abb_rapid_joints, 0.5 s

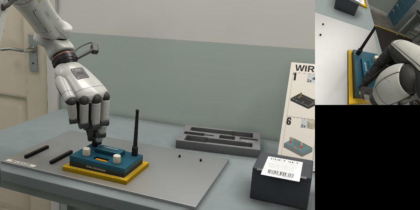R joints -16 28 85 -65 117 108, 592 28 74, 7 -6 -100, -57 -82 1, 0, tips 21 52 176, 23 82 178, 9 64 89, -14 61 79, -31 59 72. Torso joints 371. Base. Camera -298 -369 396, 94 25 -24, 26 -96 4
MoveAbsJ [-16.0,28.1,84.7,-65.2,116.6,107.8], vmax, fine, tool0;
g_MoveTo 0.0;
Set_thumb [20.6,52.3,176.1];
Set_index [22.8,82.3,178.1];
Set_middle [9.4,63.8,88.9];
Set_ring [-14.0,60.7,79.3];
Set_little [-31.1,59.2,72.4];
Set_torso [371.4];
Set_base [0.0,0.0,0.0];

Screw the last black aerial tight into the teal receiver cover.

MoveAbsJ [-12.0,35.8,72.9,-65.0,134.0,112.9], vmax, fine, tool0;
g_MoveTo 0.1;
Set_thumb [24.2,69.4,170.3];
Set_index [25.3,65.8,172.4];
Set_middle [9.3,63.8,89.2];
Set_ring [-14.4,60.4,79.3];
Set_little [-30.4,59.0,72.9];
